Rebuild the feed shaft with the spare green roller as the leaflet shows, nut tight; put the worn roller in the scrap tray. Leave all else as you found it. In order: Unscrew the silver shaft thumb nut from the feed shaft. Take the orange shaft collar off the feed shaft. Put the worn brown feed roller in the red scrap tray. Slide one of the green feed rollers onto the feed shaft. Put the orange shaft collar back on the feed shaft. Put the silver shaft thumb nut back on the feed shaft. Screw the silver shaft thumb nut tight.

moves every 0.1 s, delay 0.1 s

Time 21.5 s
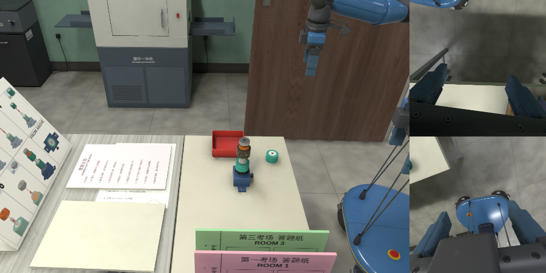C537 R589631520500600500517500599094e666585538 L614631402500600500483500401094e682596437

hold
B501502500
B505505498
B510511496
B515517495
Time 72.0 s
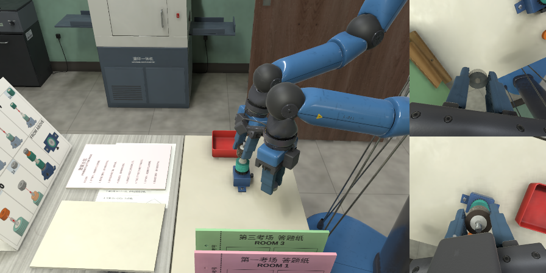C537 R527661443477597489457500590039e611586483 L540648396500600500565500576029e619597399

hold
hold
hold
R500492500
R501484500
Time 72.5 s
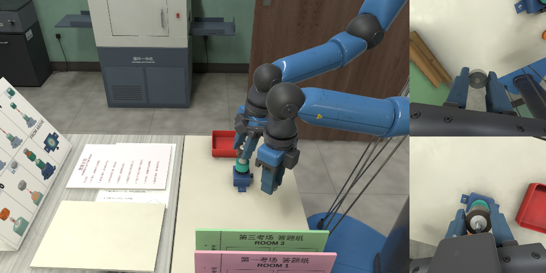C537 R527660443477597489457500590039e611586483 L540648396500600500565500576029e619597399

R501479500
R500478500
R500478500
R500479502
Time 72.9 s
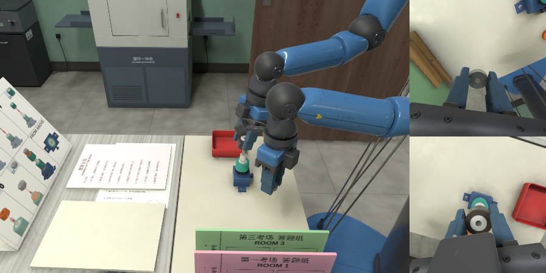C537 R527651443477597489457500590039e612587484 L540648396500600500565500576029e619597399

R499483510500503500500
R498490521500507500500
R497499534500512500500
R496508543500515500500
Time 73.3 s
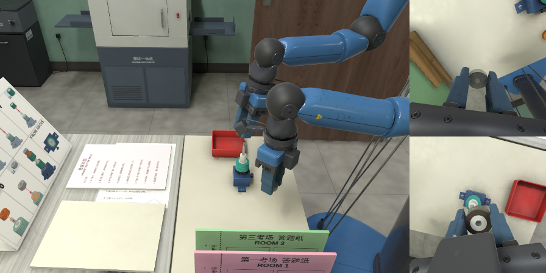C537 R526646452476597492467500594039e614589487 L540648396500600500565500576029e619597399

R496519544500515500500
R497530541500514500500
R497537537500513500500
R497540535500513500500
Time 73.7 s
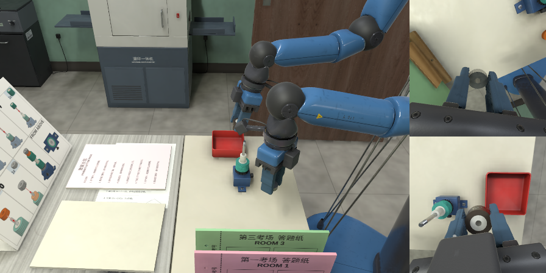C537 R525656468475597496486500599039e616590492 L540648396500600500565500576029e619597399

R497538532501512501500
R498533528501510501500
R499525519500506500500
R499518511500504500500
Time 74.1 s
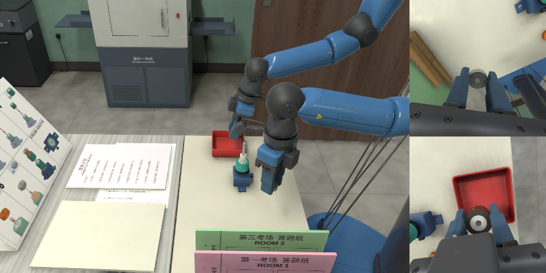C537 R524673482474597501503500600039e613589495 L540648396500600500565500576029e619597399

R500509505
hold
R500499500
hold
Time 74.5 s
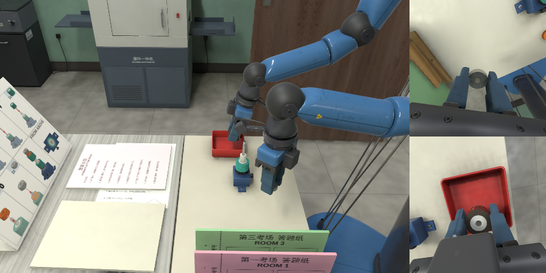C537 R523675483474597501504500600039e612589495 L540648396500600500565500576029e619597399

R500501500
R500508500
R500515500
R500517500
R500516500
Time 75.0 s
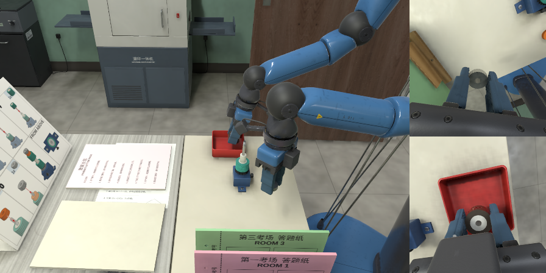C537 R523680483474597501504500600039e608587495 L540648396500600500565500576029e619597399

R500512500
R501509500
hold
R500501500
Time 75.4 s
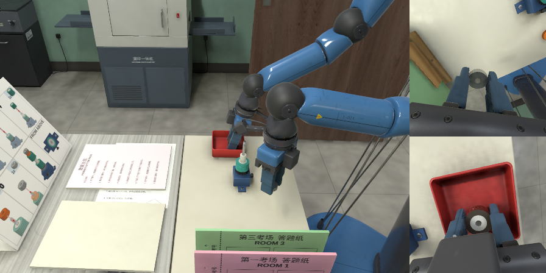C537 R523685483474597501504500600039e605585494 L540648396500600500565500576029e619597399

R501500500
hold
hold
R500500500500500500514
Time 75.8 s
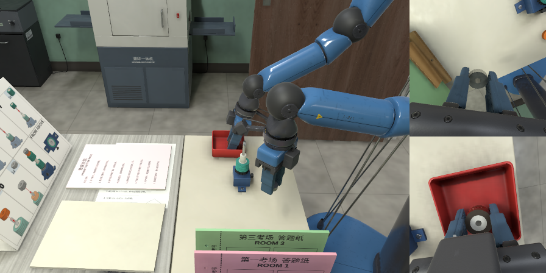C537 R523685483474597501504500600039e605585494 L540648396500600500565500576029e619597399

hold
hold
hold
hold
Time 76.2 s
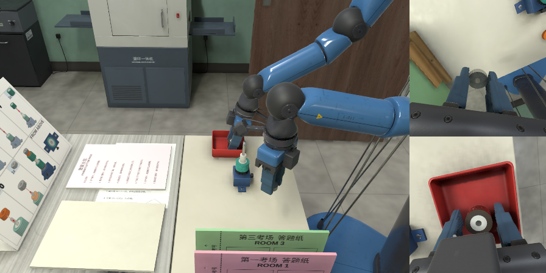C537 R523685483474597501504500600053e605585494 L540648396500600500565500576029e619597399

hold
R500489500
R503478499500501500507
R517476493500504497500
R532481485499507493500
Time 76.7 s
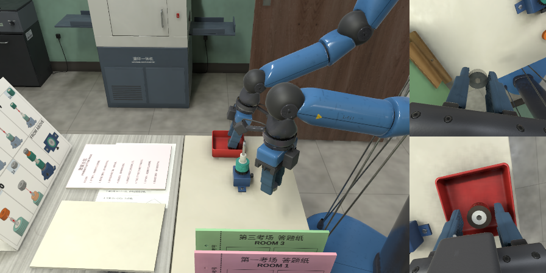C537 R526678482476597502507500600053e612589495 L539648396500600500565500576029e619597399

R543490479499509490500
R549499477498511488500
R549503477498512488500
R543505479498510490500
